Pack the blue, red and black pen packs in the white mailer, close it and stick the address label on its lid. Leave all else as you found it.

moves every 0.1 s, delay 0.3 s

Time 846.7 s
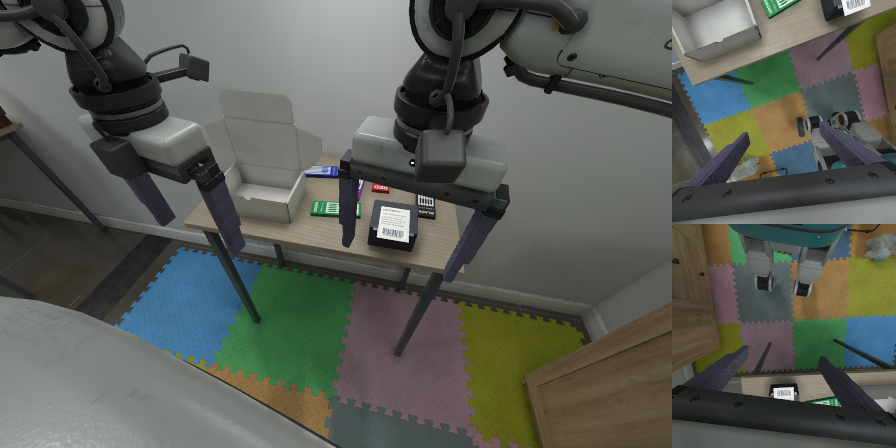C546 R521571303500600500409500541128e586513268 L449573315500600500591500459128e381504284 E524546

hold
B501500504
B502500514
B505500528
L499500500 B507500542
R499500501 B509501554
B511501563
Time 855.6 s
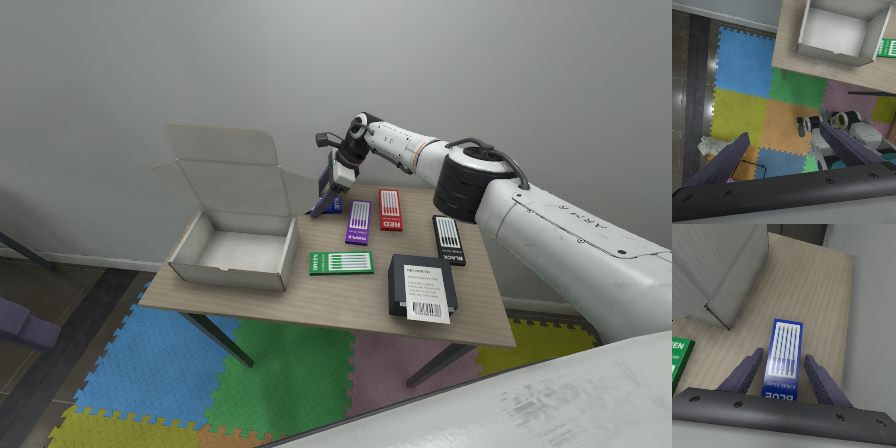C550 R484634380450587498496500600076e545556314 L408572267500600500597500524128e373503200 E486550

hold
hold
hold
R500500500500500500496
hold
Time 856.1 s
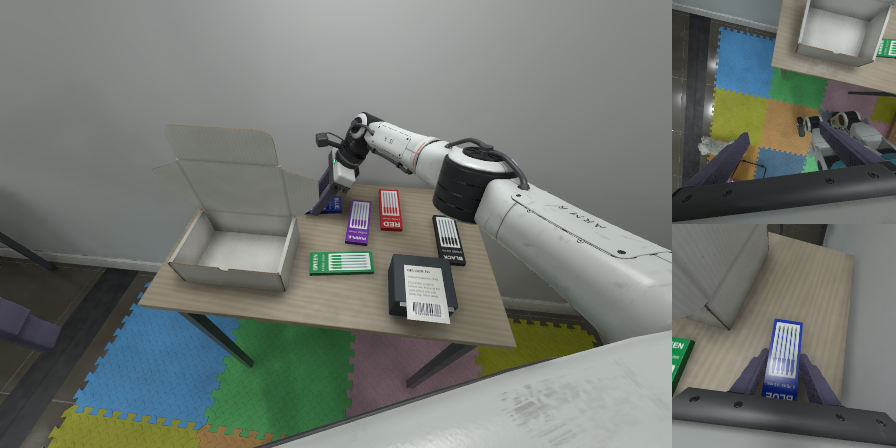C550 R484634380450587498496500600057e545556314 L408572267500600500597500524128e373503200 E486550

hold
R500492500
R501482500
R506470501
R510460501
R513452499500500501500
R515449497
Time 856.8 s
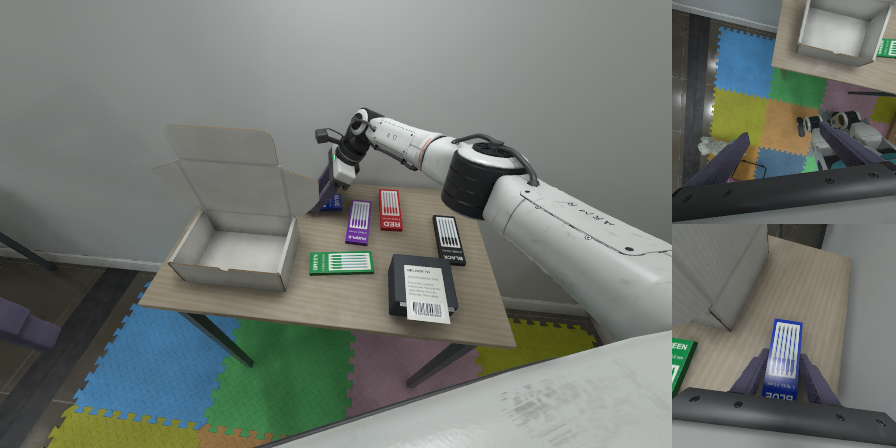C550 R484630380450587498496500600056e549555315 L408572267500600500597500524128e373503200 E486550

R517449494499501501500
R516449490499501502500
R516450486499501502500
R516452481499501502500
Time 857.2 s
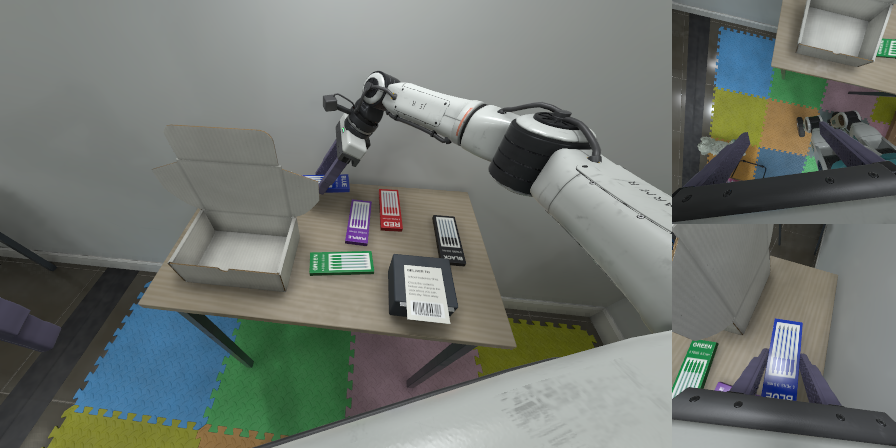C550 R490610380450586499496499600056e564545318 L408572267500600500597500524128e373503200 E486550

R514455475499502502500
R511458469
R506465463500501501500e529483489
R501473458499501501500e529486486
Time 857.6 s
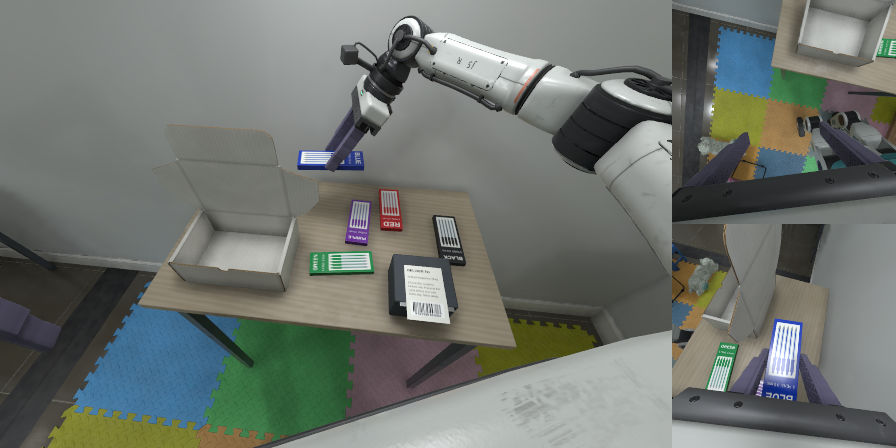C550 R497588374448585500499500600056e580536316 L408572267500600500597500524128e373503200 E486550

R495484454499501501500
R488494454499501500500
R480505456499502500500
R473514458
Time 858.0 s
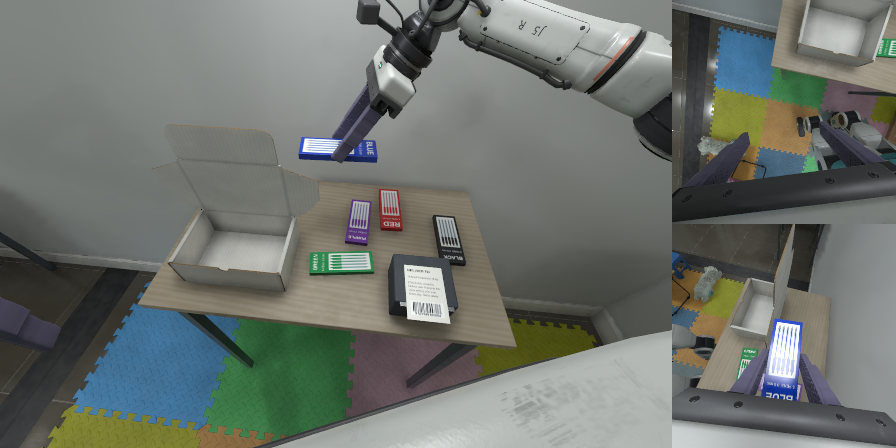C550 R500572359446584501502500600056e594529311 L408572267500600500597500524128e373503200 E486550

R467520464499501500500
R463525471500502500500
R460529478500502500500
R458529484500502500500
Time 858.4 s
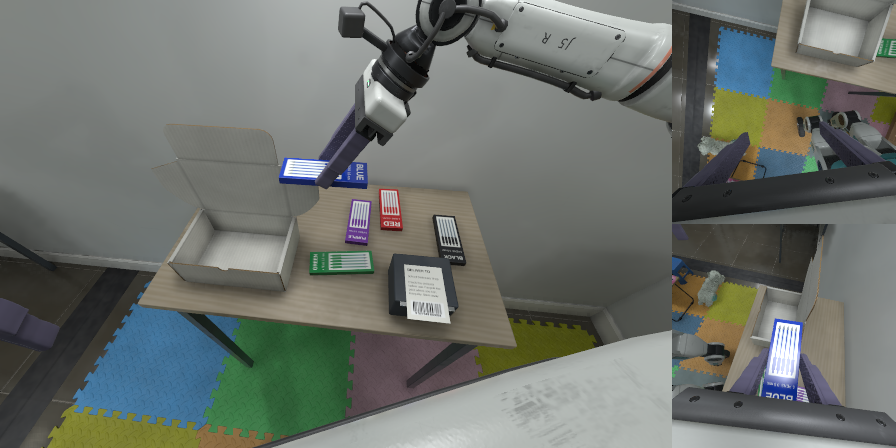C550 R492573339446584503505500600056e597528309 L408571267500600500597500524128e373503200 E486550

R457529491500502499500e459507514
R457530498e455507512
R456530504500501499500
R456529509500502499500
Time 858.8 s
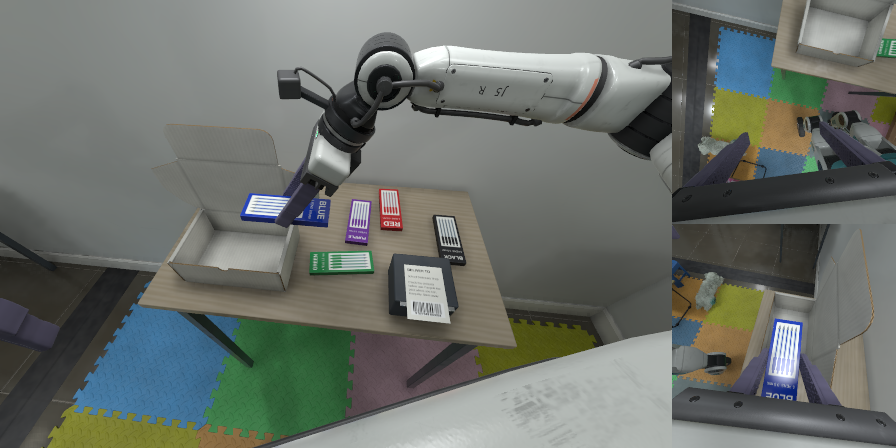C550 R475585329447585504508500600056e585531315 L408571267500600500597500524128e373503200 E486550

R459525513501502499500
R464521515
R477516512501501500500
R489511508
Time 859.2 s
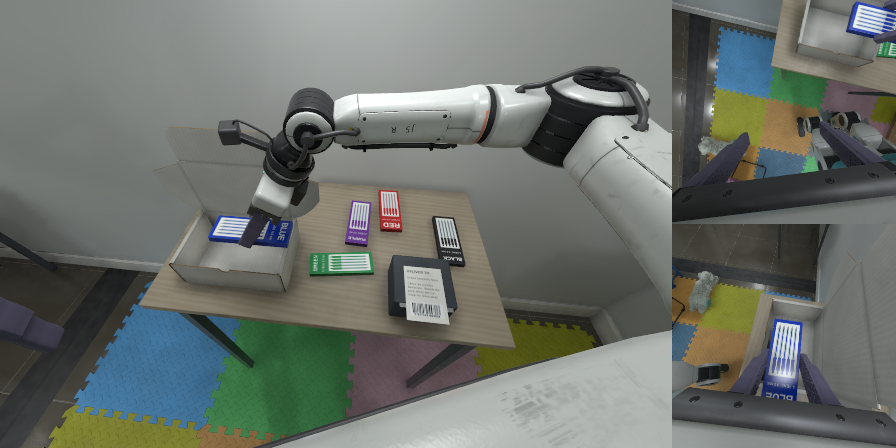C550 R456600329450586504510501600056e564537319 L408573267500600500597500524128e373503200 E486550

R496505505
hold
hold
R501500500
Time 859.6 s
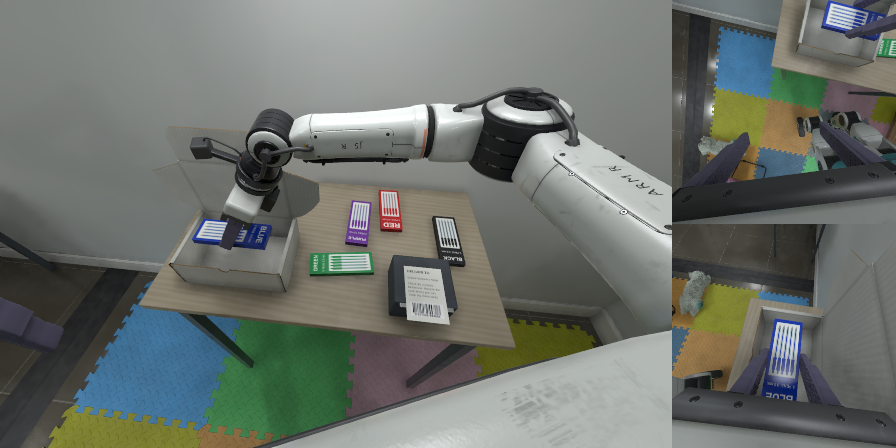C550 R445608334450586506511500599056e552541318 L408573267500600500597500524128e373503200 E486550

hold
hold
R500505500500500499500
R500511500
R499521500
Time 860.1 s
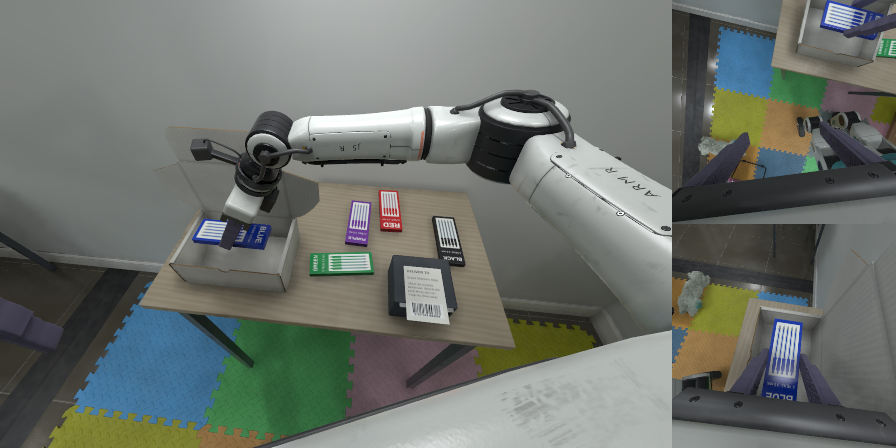C550 R444608334450586506511500599056e552541318 L408573267500600500597500524128e373503200 E486550

R499530500499500500500
R500536500
R501538500
R500532500
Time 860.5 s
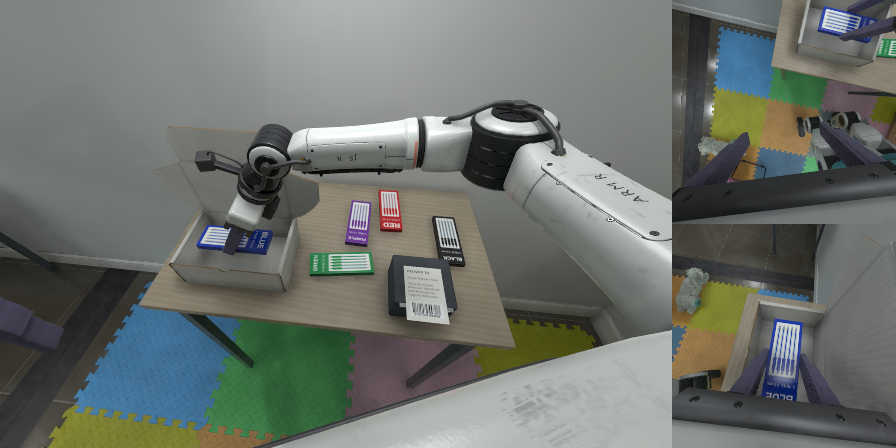C550 R444615334451587506511500599056e551544318 L408573267500600500597500524128e373503200 E486550

R500524500
R500516500
R500509500500500500512
R500504500
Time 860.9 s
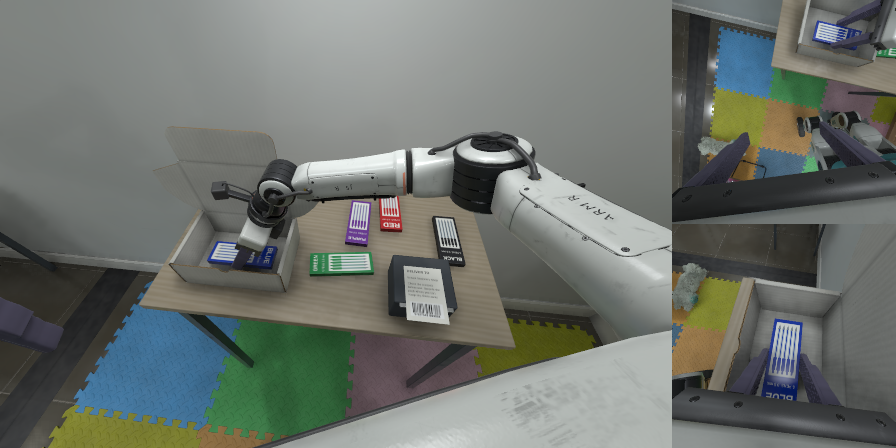C550 R444630334451587505511501599056e549552316 L408573267500600500597500524128e373503200 E486550

R500501500
hold
hold
hold
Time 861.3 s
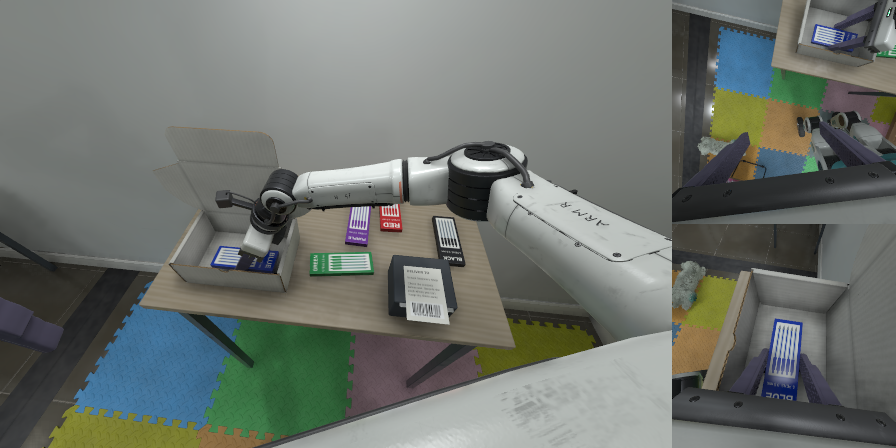C550 R444634334451587505511500599057e548555315 L408573267500600500597500524128e373503200 E486550

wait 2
R500493500
R501484500500501500503
R505472500500505499500
R512464500500510497500
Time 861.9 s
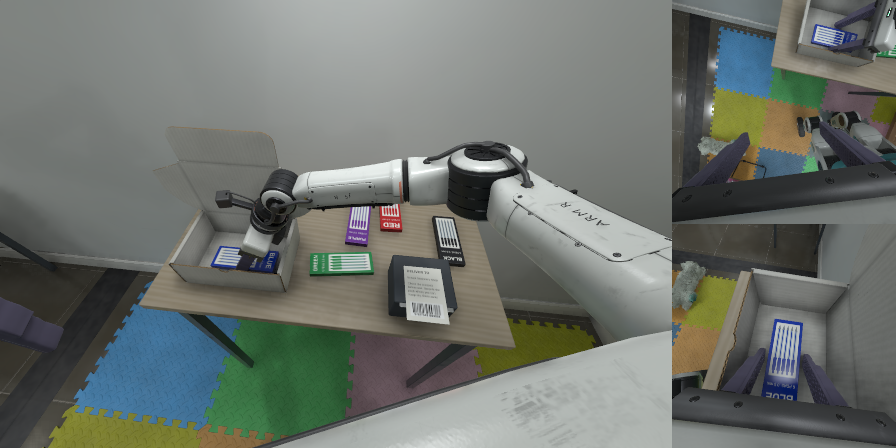C550 R444633334451587505511500599068e548555315 L408573267500600500597500524128e373503200 E486550

R525463500500515495500
R537467499500519494500
R546473500500523494500
R551479500499525493500e525474502
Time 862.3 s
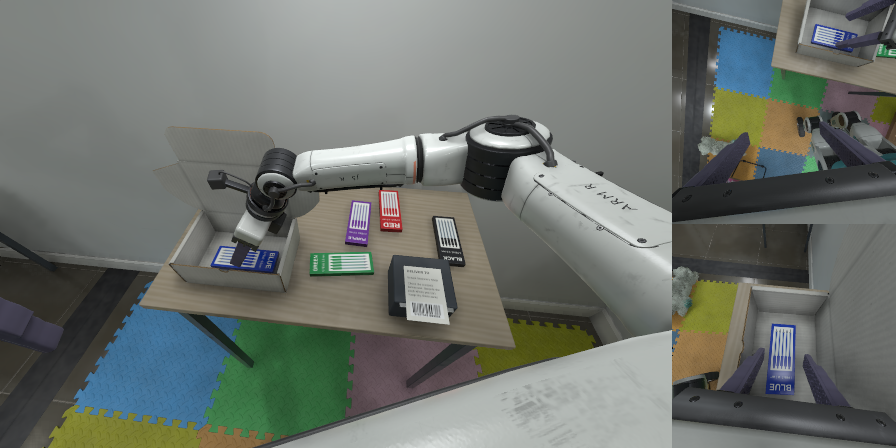C550 R448620334454588511522500598071e551548317 L408573267500600500597500524128e373503200 E486550

R555486501498526492500
R557492502497526492500
R557498506497526492500
R557504510496527493500
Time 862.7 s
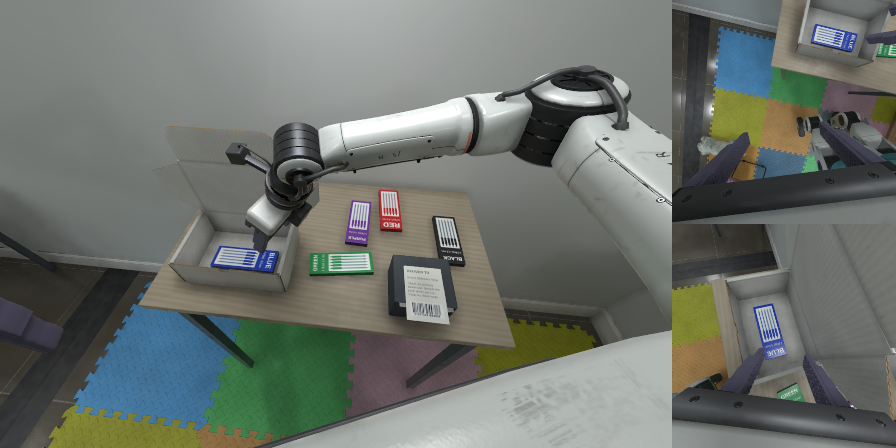C550 R469608334469592524554496584071e563536319 L408572267500600500597500524128e373503200 E486550

R555509516496527495500
R552513521496526496500e523501495
R549513525497524497500e523500494
R546511528498523499500
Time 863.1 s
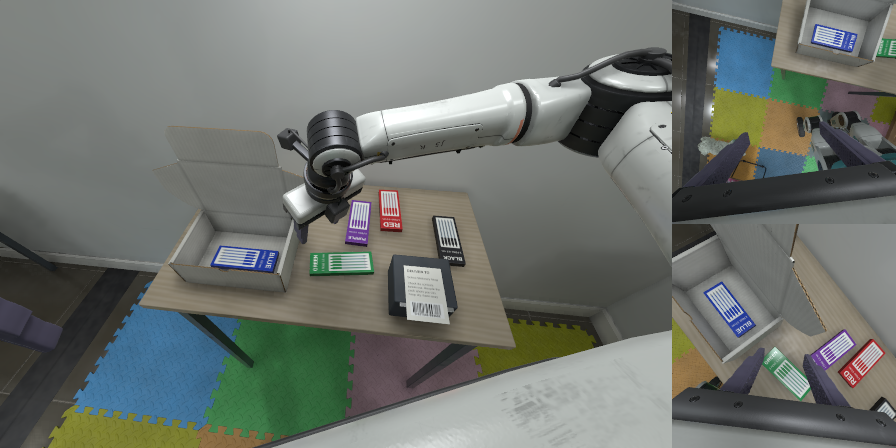C550 R493608338489595529582493556071e574532318 L408572267500600500597500524128e373503200 E486550

R545509529498522501500
R545507529499520502500
R545505528500518504500
R543503526501515504500
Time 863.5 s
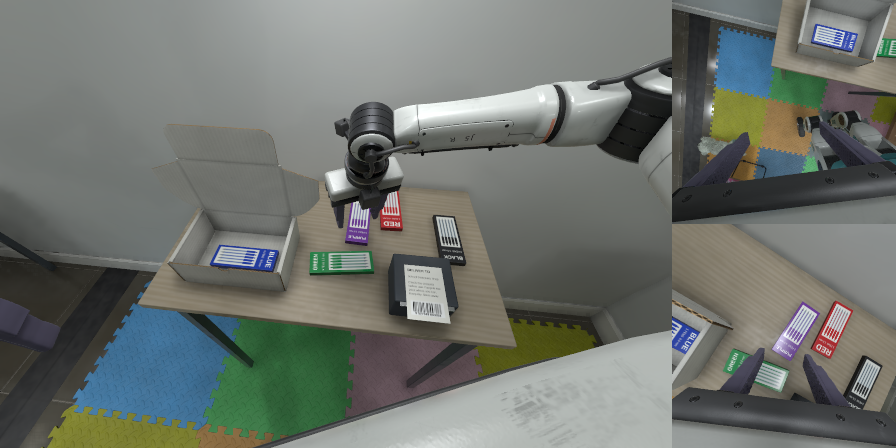C550 R515612349501597526597493523071e584532315 L408572267500600500597500524128e373503200 E486550

R535502521501511503500
R524503515501507502500e512498493
R513506509501503501500e505499497
R504508505
